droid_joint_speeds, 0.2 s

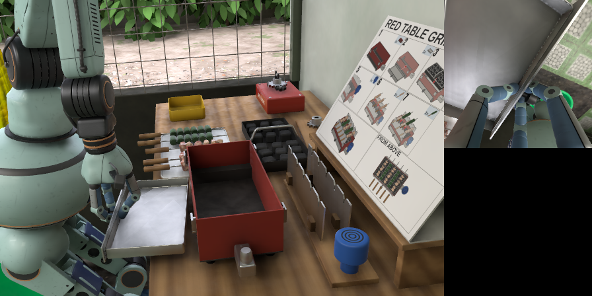R joints 61 22 140 42 16 87, 140 -277 35, 5 0 -100, -99 13 -5, 2, tips 0 -6 143, 8 9 144, -3 9 146. Torso joints 252. Base. Camera 279 -1024 507, 10 90 -42, 99 -13 -5

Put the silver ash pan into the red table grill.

[-0.11, 0.01, -0.04, -0.03, -0.01, 0.10, 0.64, 0.000, 0.000, 0.000, 0.000, 0.000, 0.000, 0.000, 0.000, 0.000, 0.000, 0.000, 0.000, 0.00]
